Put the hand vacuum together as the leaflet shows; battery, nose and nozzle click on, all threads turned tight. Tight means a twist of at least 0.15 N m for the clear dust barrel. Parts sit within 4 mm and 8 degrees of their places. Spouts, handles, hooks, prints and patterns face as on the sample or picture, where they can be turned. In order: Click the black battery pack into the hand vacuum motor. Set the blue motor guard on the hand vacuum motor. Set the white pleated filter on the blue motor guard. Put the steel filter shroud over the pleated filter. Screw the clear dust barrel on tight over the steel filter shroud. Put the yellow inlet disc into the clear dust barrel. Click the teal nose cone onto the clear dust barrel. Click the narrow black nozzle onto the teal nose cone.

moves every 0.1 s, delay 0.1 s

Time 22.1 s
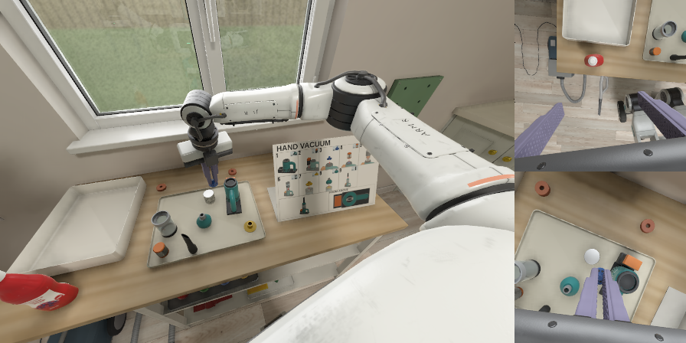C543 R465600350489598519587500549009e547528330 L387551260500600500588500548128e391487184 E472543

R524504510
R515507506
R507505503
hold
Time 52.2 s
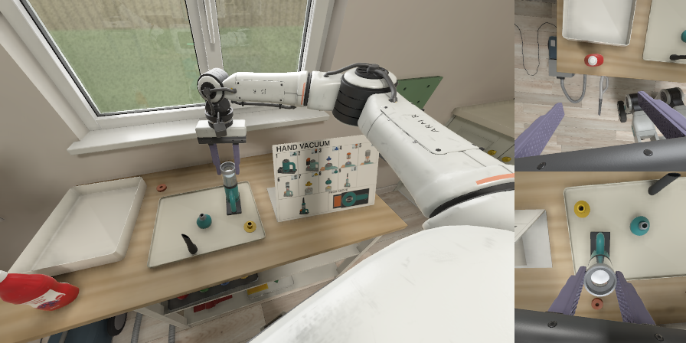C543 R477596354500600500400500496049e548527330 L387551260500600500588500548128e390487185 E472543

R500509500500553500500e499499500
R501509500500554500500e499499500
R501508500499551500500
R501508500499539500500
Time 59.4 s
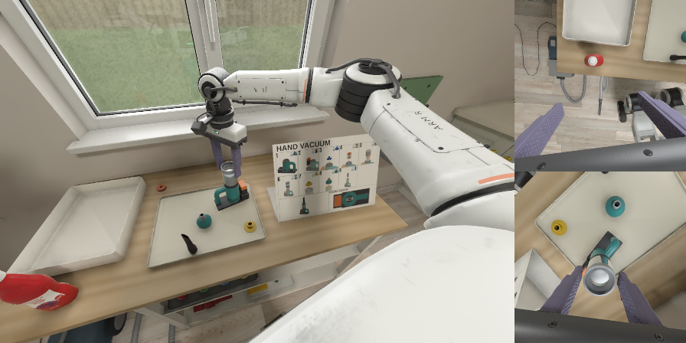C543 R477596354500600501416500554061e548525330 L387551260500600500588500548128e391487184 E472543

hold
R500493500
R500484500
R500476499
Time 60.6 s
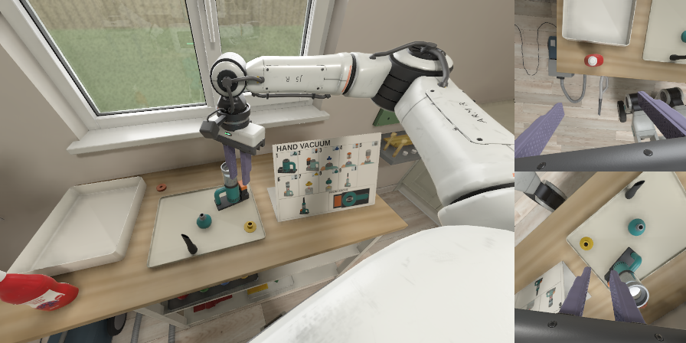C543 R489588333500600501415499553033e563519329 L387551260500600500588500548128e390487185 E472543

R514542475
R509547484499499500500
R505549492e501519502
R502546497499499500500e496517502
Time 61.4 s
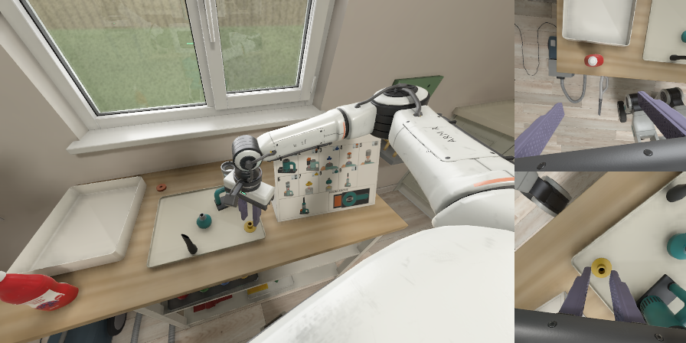C543 R495622323500600500414501551033e567534330 L387551260500600500588500548128e391487184 E472543

hold
hold
hold
R499506500
R498512501
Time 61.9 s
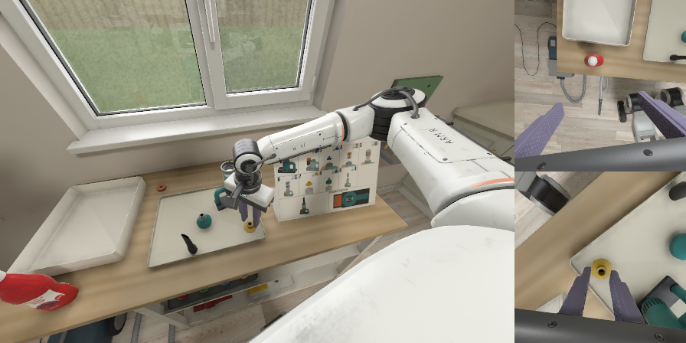C543 R495624324500600500414500551033e567535330 L387551260500600500588500548128e391487184 E472543

R499514500
R500511500
R500507500
hold
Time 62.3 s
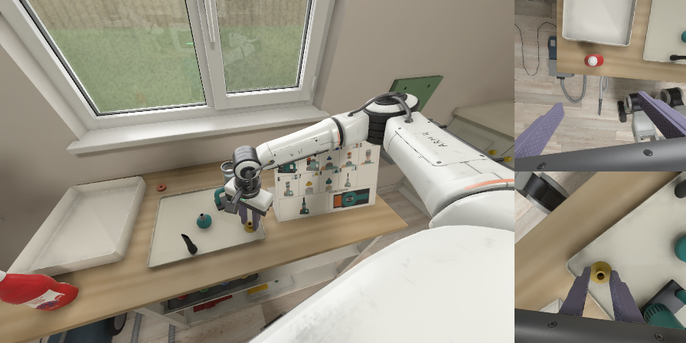C543 R495629324500600500414500551033e565538330 L387551260500600500588500548128e391487184 E472543

hold
R500499500500500500483
hold
R500500500
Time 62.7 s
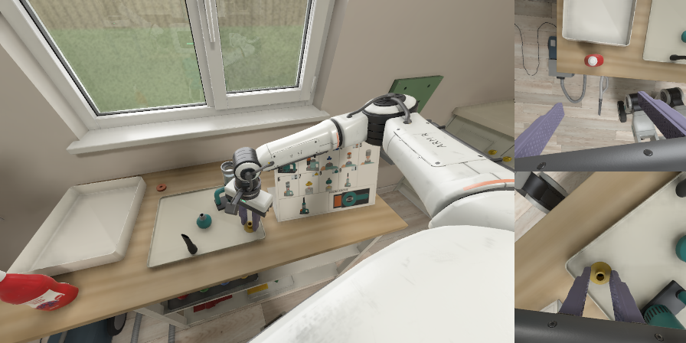C543 R494629324500600500414500551033e565538330 L387551260500600500588500548128e391487184 E472543

hold
hold
hold
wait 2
R500492501
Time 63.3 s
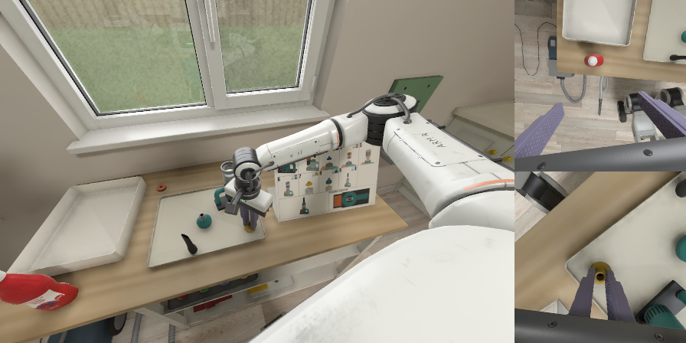C543 R494629324500600500414500551018e565538330 L387551260500600500588500548128e391487184 E472543

R499482502
R496470506
R494461510
R492455513e498476499
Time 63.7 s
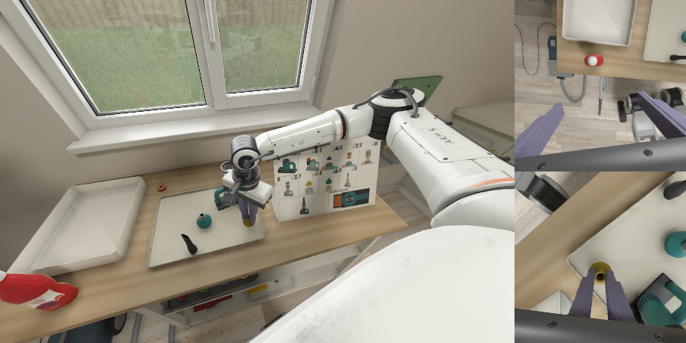C543 R493620326500600500414500551018e566535330 L387551260500600500588500548128e391487184 E472543

R492452514
R491451516
R490451517
R490452518
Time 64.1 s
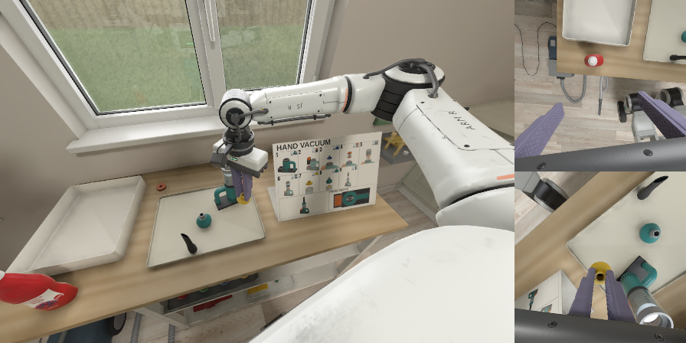C543 R490600331500600500414500551018e565524330 L387550260500600500588500548128e391487185 E472543

R489453519
R487456522
R486462524
R486475524
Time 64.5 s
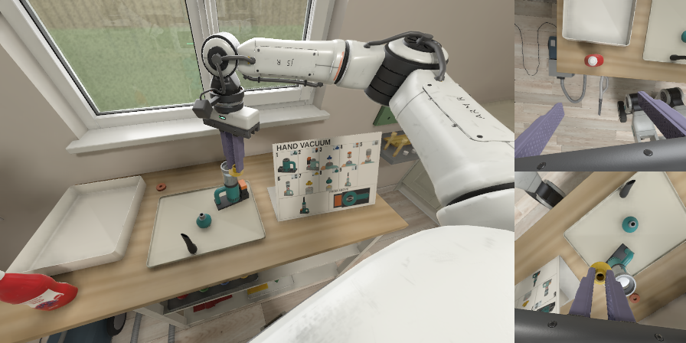C543 R484578341500600500414500551018e559517329 L387550260500600500588500548128e391487185 E472543

R487490523
R489508521
R490521518
R493522512
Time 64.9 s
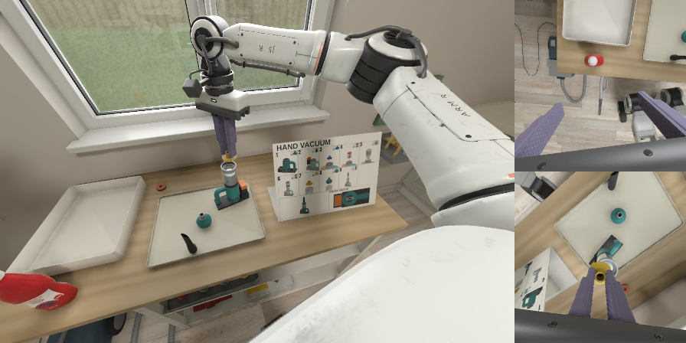C543 R479576351500600499414501551018e550515328 L387550260500600500588500548128e391487185 E472543

R496517507
R498509503
hold
R500501500
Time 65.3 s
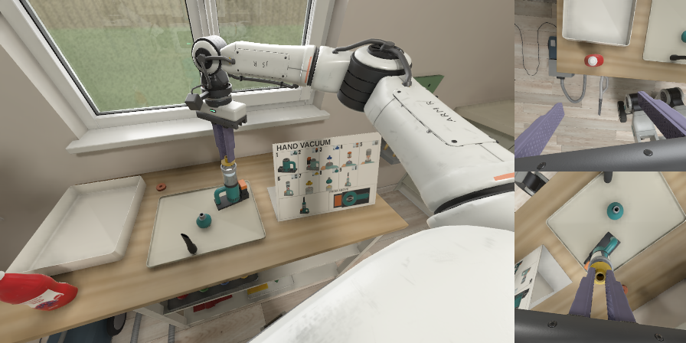C543 R477582353500600500414500551018e548519329 L387550260500600500588500548128e391487184 E472543

hold
hold
hold
R500506500
R500512500
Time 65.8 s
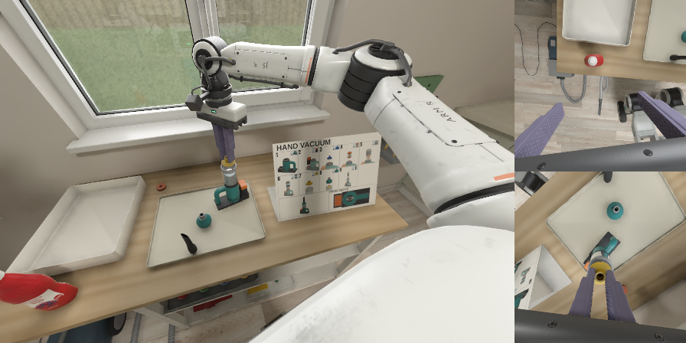C543 R477582353500600500414500551018e548519329 L387550260500600500588500548128e391487184 E472543

R500514500
R500511500
R500506500
hold
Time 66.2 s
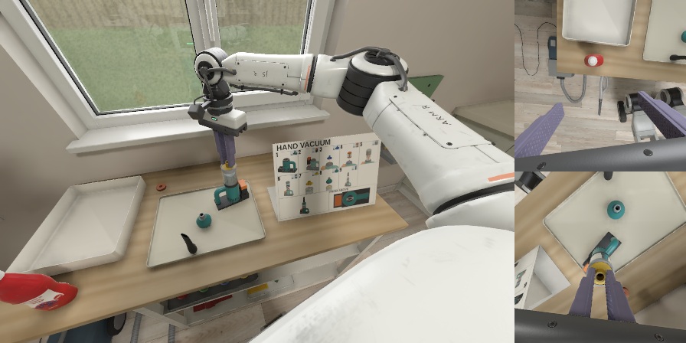C543 R477587353500600500414500551018e548521329 L387550260500600500588500548128e391487184 E472543

hold
R500500500500500500510
hold
hold
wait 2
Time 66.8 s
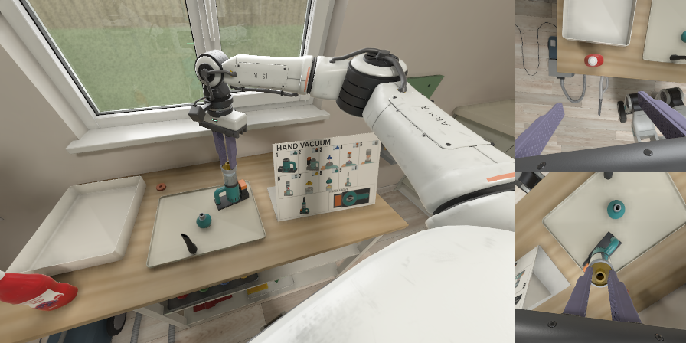C543 R477588353500600500414500551028e548522329 L387550260500600500588500548128e391487184 E472543

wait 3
R500492500
R499485499500500500503
R493485491
R486492483
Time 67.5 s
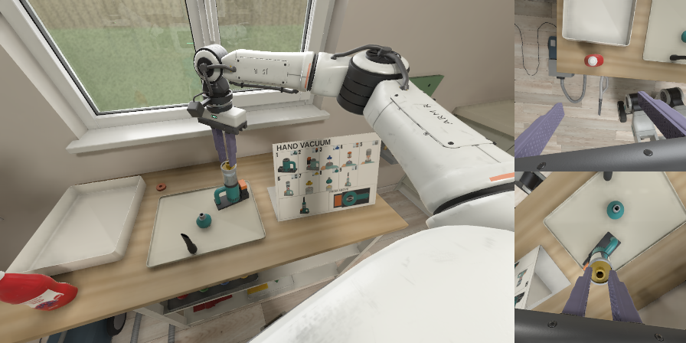C543 R477585353500600500414500551028e548520329 L387550260500600500588500548128e391487184 E472543

R478503474
R473514468e482499497
R473525468e479506498
R475533471e480512498
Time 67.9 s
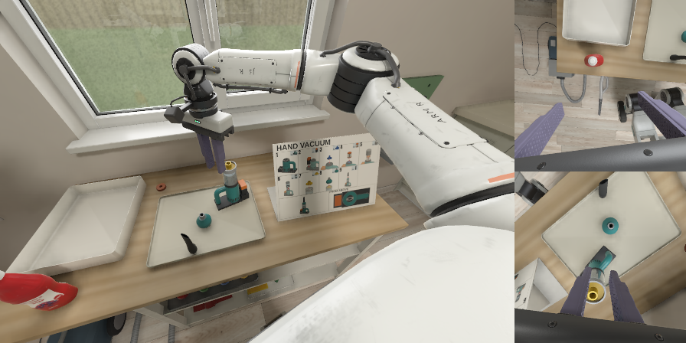C543 R470584345500600500414500551031e542519328 L387550260500600500588500548128e391487184 E472543

R479541475500500501500
R482543479
R486541484
R489537488
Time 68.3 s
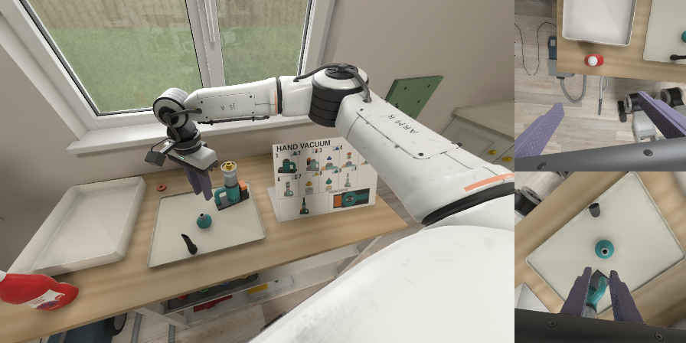C543 R459603332500600500414500551031e533527327 L387551260500600500588500548128e391487184 E472543

R493529492
R496519495
R498509498
hold
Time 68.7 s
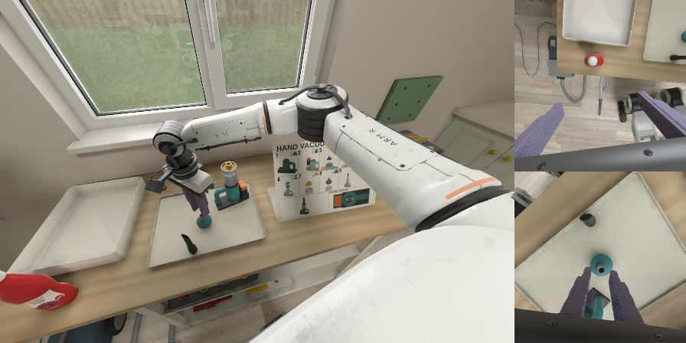C543 R456616327500600500414500551031e529533326 L387551260500600500588500548128e391487184 E472543

hold
hold
R500508500
R499516501
R499518501
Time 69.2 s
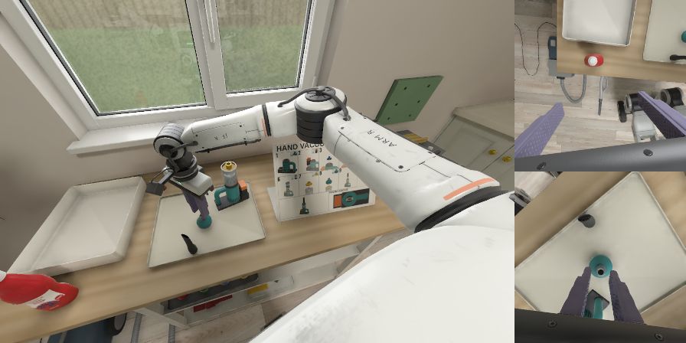C543 R455618328500600500414500551031e529534326 L387551260500600500588500548128e391487185 E472543

R499514500
R500508499
hold
hold
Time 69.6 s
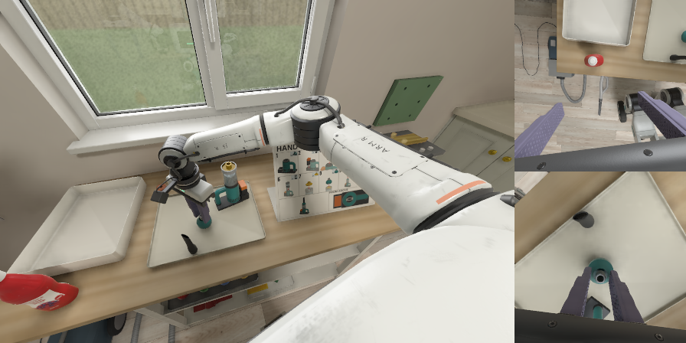C543 R455624327500600500414500551031e528538326 L387551260500600500588500548128e391487184 E472543

R500500501500500500475
hold
hold
hold
hold
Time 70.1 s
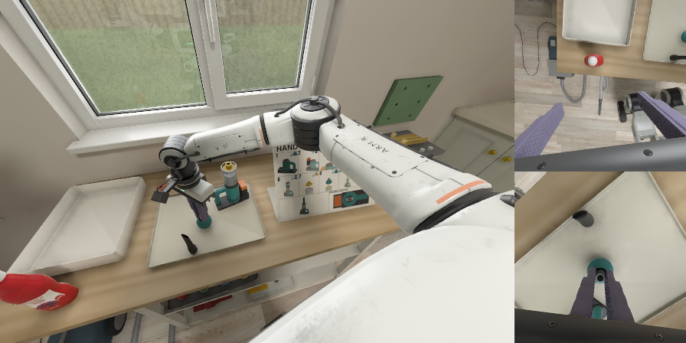C543 R455624328500600500414500551016e528538326 L387551260500600500588500548128e391487184 E472543

hold
R500492499
R500482500
R501470502
R503461503
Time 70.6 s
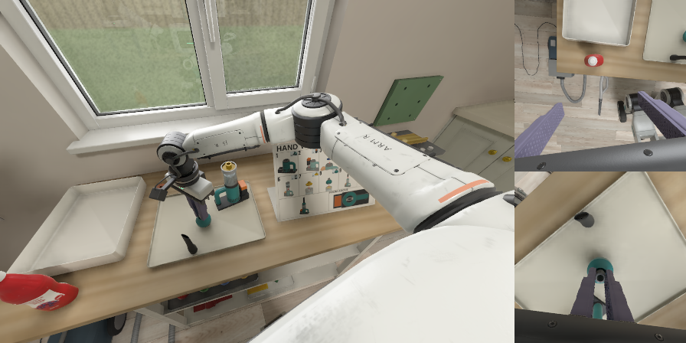C543 R455620328500600500414500551016e528536326 L387551260500600500588500548128e391487184 E472543

R506454506
R508451508
R511451512
R513452515
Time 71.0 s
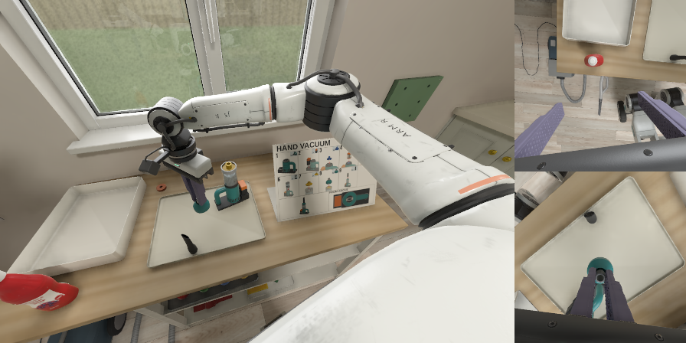C543 R457601330499600500414499551016e532526327 L387551260500600500588500548128e391487184 E472543

R516455518
R518458521
R522463526
R525469529
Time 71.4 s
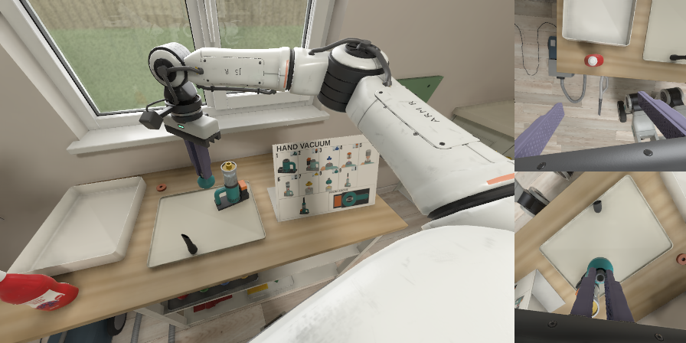C543 R464581338499600500414499551016e539517327 L387551260500600500588500548128e391487184 E472543

R525482529
R523495526
R517505520
R511508513
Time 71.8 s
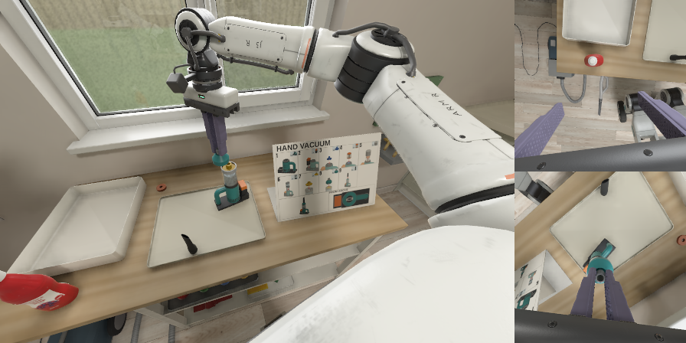C543 R475572350499600500414500551016e546515327 L387551260500600500588500548128e391487184 E472543

R505506506
hold
hold
hold
